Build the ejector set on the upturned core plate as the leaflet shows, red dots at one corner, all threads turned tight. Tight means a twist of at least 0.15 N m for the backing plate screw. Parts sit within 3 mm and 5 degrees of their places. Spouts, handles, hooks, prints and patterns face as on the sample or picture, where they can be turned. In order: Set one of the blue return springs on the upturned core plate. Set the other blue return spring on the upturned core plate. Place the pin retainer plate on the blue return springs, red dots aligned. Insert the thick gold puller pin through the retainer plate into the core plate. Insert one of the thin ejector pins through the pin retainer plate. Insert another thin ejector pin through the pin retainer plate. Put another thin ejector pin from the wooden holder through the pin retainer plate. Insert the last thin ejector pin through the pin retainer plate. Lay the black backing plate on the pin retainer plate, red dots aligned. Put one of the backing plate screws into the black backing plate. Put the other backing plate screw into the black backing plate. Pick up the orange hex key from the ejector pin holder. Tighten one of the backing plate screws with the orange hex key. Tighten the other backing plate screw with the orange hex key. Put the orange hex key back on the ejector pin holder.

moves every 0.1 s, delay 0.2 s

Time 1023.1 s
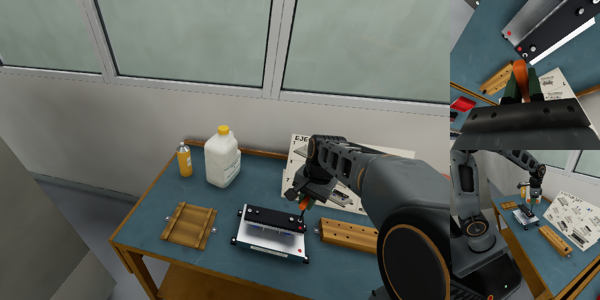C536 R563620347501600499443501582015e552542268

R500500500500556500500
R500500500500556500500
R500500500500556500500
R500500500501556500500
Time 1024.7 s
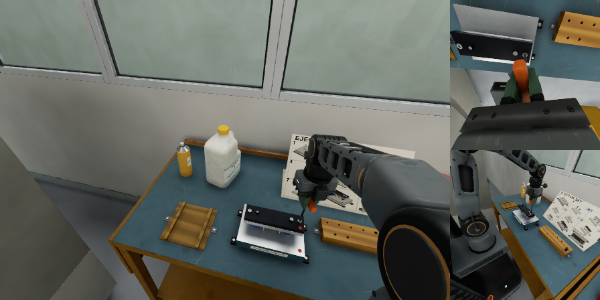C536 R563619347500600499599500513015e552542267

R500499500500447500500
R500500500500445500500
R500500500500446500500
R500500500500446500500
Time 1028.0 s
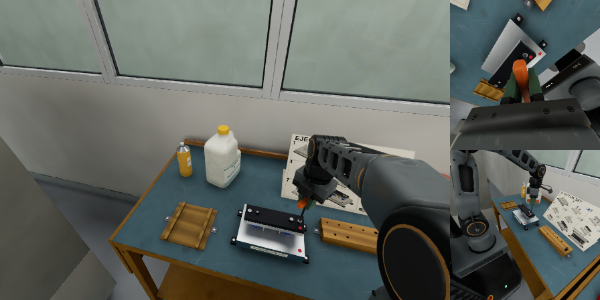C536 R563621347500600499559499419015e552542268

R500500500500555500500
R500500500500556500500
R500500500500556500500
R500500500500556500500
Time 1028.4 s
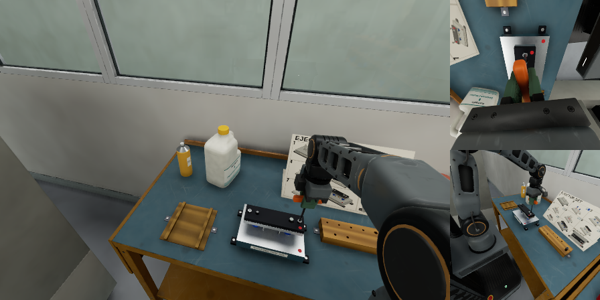C536 R563621347501600499472499404015e552542268

R500500500500556500500
R500500500500556500500
R500500500500556500500
R500500500500556500500
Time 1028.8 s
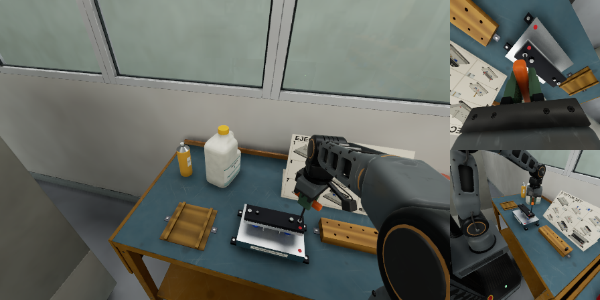C536 R563621347501600499411500455015e552542268

R500500500500556500500
R500500500501556500500
R500500500501555500500
R500500500500556500500
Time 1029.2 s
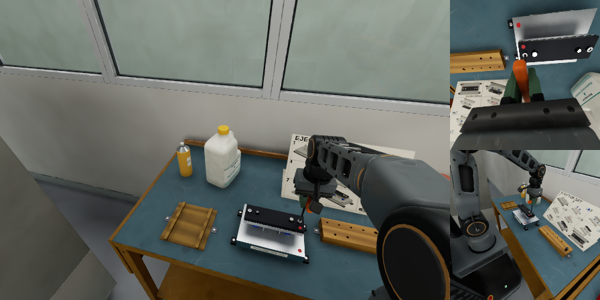C536 R563621347501600499406501534015e552542268

R500500500500556501500
R500500500500556500500
R500500500500556500500
R500500500500556500500
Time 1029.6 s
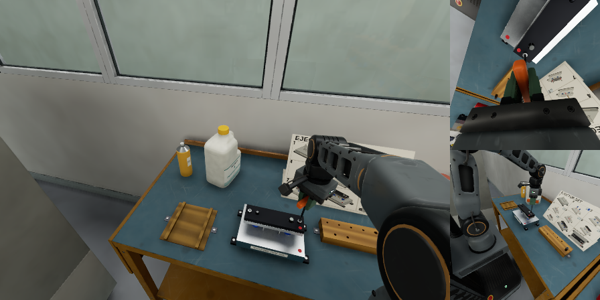C536 R563621347501600499452501588015e552542268

R500500500501556500500
R500500500501556500500
R500500500500555500500
R500500500500556500500
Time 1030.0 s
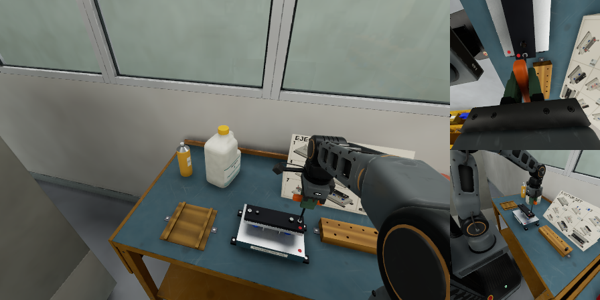C536 R563621347501600499531500595015e552542268

R500500500500556500500
R500500500500556500500
R500500500500552500500
R500500500500533500500
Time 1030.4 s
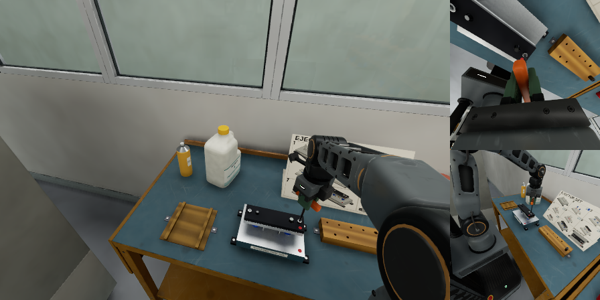C536 R563621347501600499594500533015e552542268

R500500500500512500500
hold
hold
R500497500500495500500
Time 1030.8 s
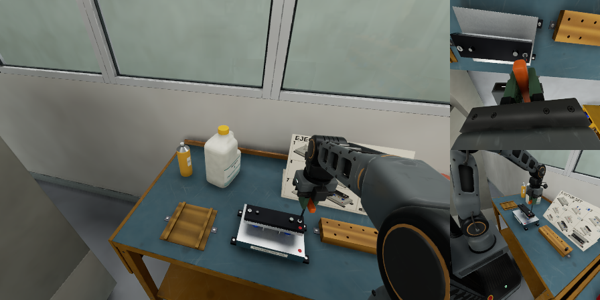C536 R563621347500600499600500504015e552542268

R500494500500487500500
R500494500500470500500
R500497500500454500500
R500499500500447500500
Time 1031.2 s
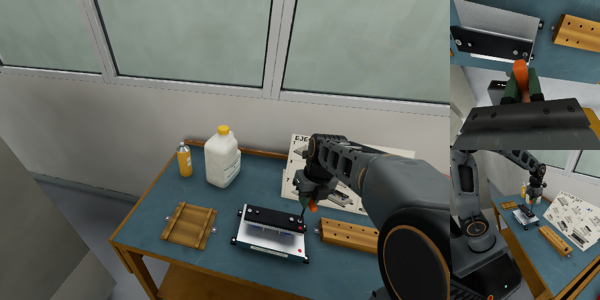C536 R563619347501600499597500526015e552542267

R500500500500445500500
R500500500500446500500
R500500500500446500500
R500499500500446500500
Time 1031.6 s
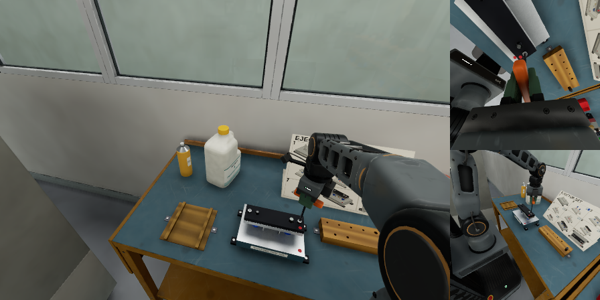C536 R563619347501600499558500582015e552542267

R500499500500445500500
R500500500500445500500
R500500500500445500500
R500500500500445500500
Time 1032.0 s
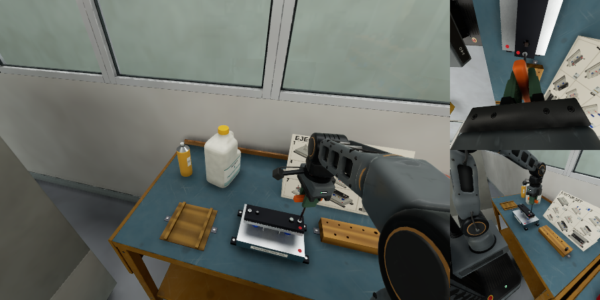C536 R563619347501600500472501596015e552542267

R500499500500445500500
R500499500499445500500
R500500500499446500500
R500500500500445500500
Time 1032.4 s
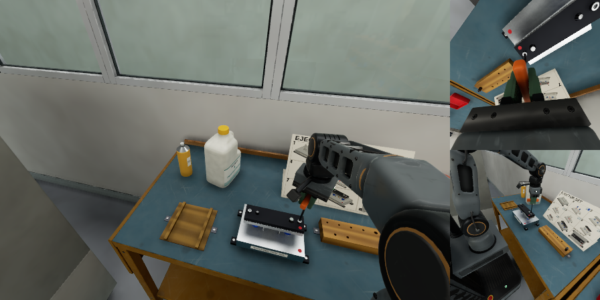C536 R563619347501600500417501555015e552542267

R500500500500445500500
R501499500500445500500
R500500500500446500500
R500499500500446500500
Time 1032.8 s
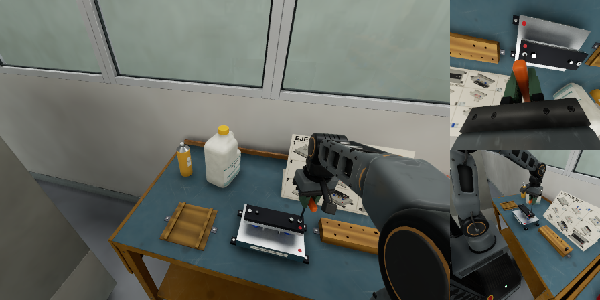C536 R563619347501600499403501478015e552542267

R500499500500445500500
R500500500500445500500
R500500500500445500500
R500499500500445500500
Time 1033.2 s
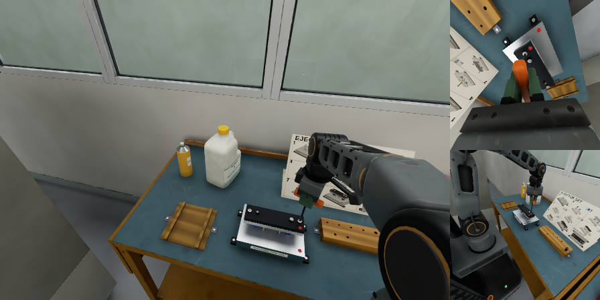C536 R563619347501600499448500415015e552542267

R500499500500445500500
R500500500500445500500
R500500500500449500500
R500503500500468500500
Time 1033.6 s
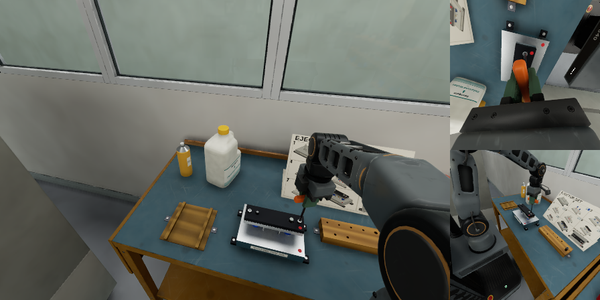C536 R563619347501600499536499407015e552542267

R500506500500487500500
hold
hold
R500500500
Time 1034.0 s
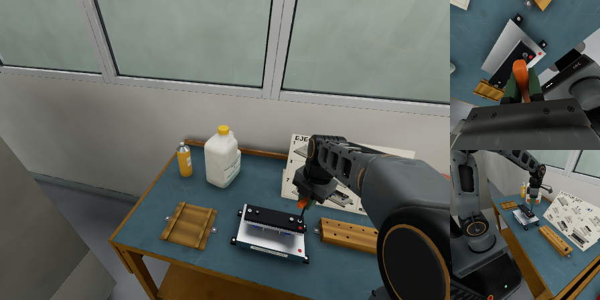C536 R563621347501600499561499421015e552542268

hold
R500500500500504500500
R500500500500523500500
R500500500500543500500
R500500500500553500500
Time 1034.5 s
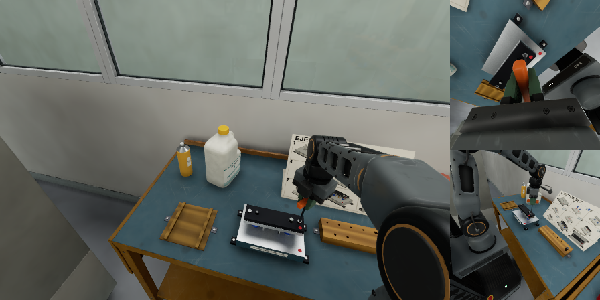C536 R563621347501600499556499417015e552542268

R500500500500556500500
R500500500501556500500
R500500500501556500500
R500500500500556500500
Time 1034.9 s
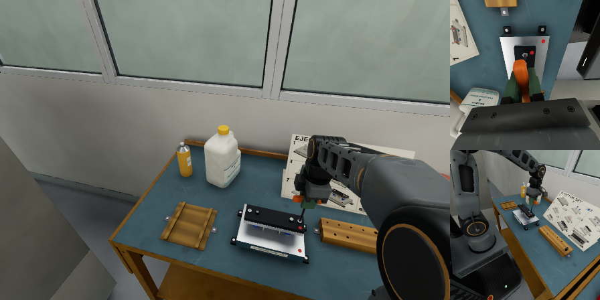C536 R563621347501600499472500404015e552542268

R500500500500556501500
R500500500500555500500
R500500500500555500500
R500500500500555500500
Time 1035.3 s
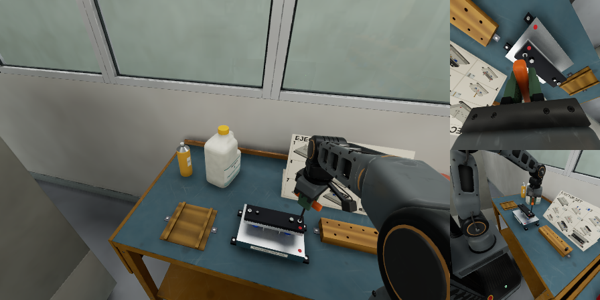C536 R563621347501600500416500446015e552542268

R500500500500556501500
R500500500500556500500
R500500500500556500500
R500500500500557500500
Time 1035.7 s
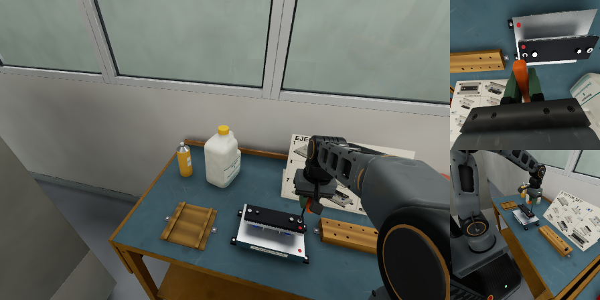C536 R563621347501600499403501524015e552542268

R500500500500556500500
R500500500500556500500
R500500500501556500500
R500500500501556500500
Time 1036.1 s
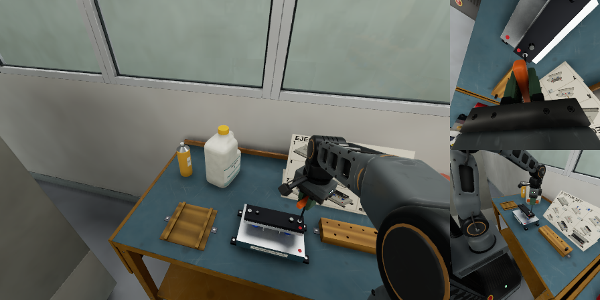C536 R563621347501600499451501587015e552542268

R500500500500555500500
R500500500500555500500
R500500500500556500500
R500500500501556500500
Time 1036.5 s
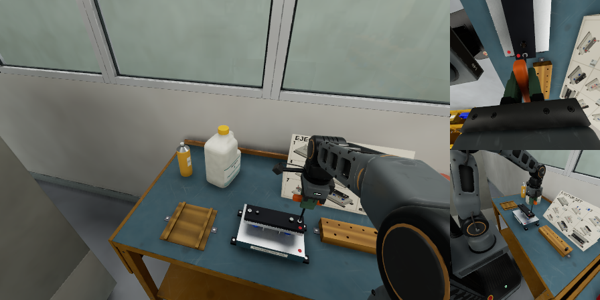C536 R563621347501600499540501592015e552542268

R500500500500556500500
R500500500500556500500
R500500500500552500500
R500500500500533500500
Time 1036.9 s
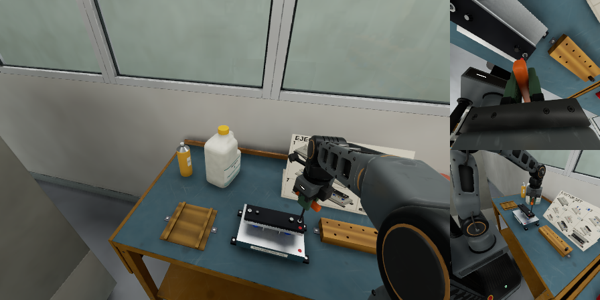C536 R563621347501600499594500533015e552542268

R500500500500512500500
R500500500500502500500
hold
R500499500500499500500
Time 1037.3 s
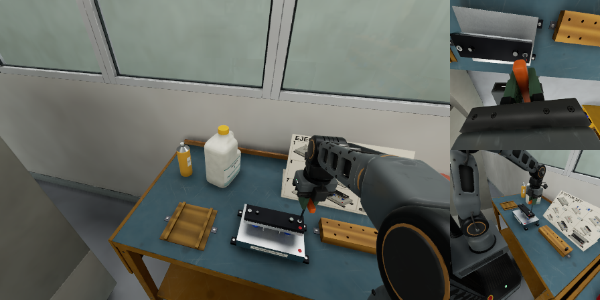C536 R563621347500600499600500504015e552542268

R500497500500495500500
R500494500500487500500
R500494500500471500500
R500497500500455500500
R500500500500447500500
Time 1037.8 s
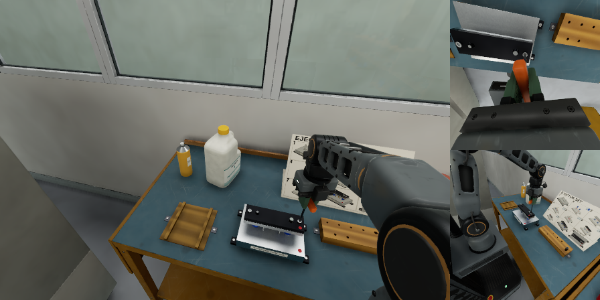C536 R563620347501600499598500518015e552542267

R500500500500445500500
R500500500500445500500
R500499500500445500500
R500499500500446500500
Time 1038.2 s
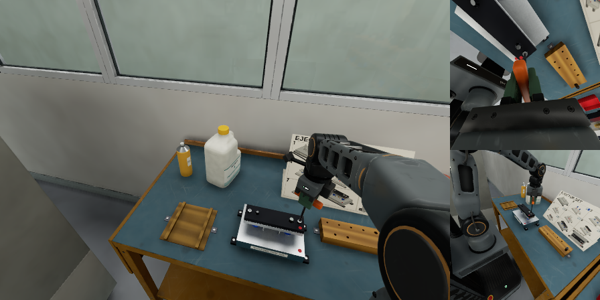C536 R563619347501600499558500582015e552542267

R500500500500445500500
R500500500500445500500
R500500500500445500500
R500499500500445500500
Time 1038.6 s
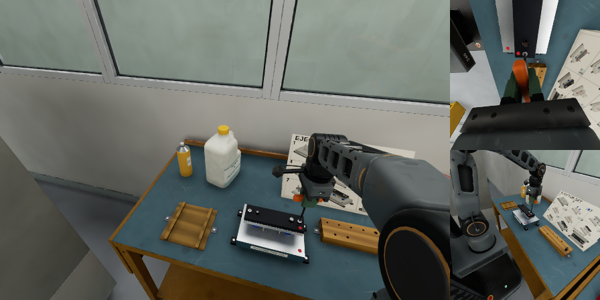C536 R563619347501600499482501598015e552542267

R500500500500445500500
R500500500500445500500
R501500500499445500500
R501499500499446500500
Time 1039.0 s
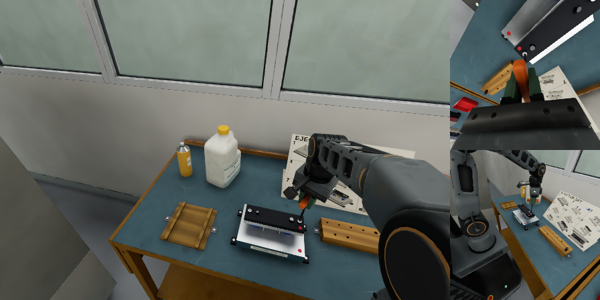C536 R563619347501600500416501555015e552542267

R500499500500446500500
R500499500500445500500
R500500500500445500500
R500500500500445500500
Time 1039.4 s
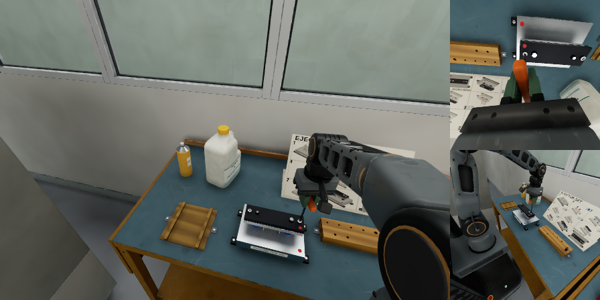C536 R564619347500600499401500488015e552542267

R500500500500445500500
R500499500500446500500
R500499500500446500500
R500499500500445500500
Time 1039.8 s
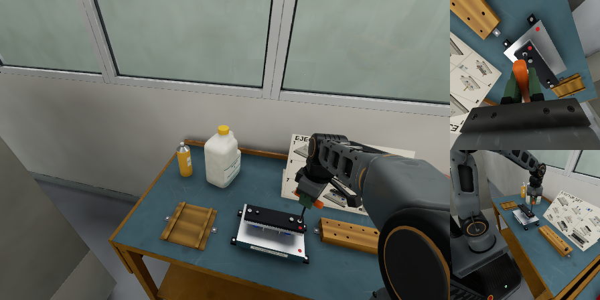C536 R564619347501600499449500414015e552542268

R500500500500445500500
R500500500500445500500
R500500500500449500500
R500503500500467500500
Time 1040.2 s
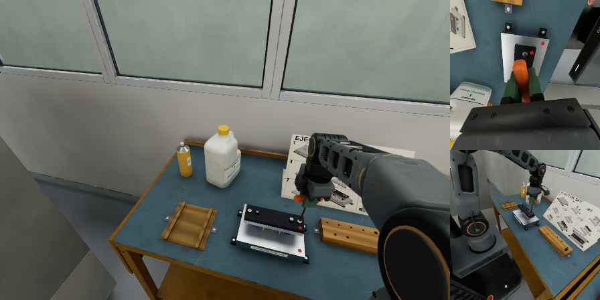C536 R563619347501600499516499401015e552542267

R500506500
R500505500500498500500
hold
hold
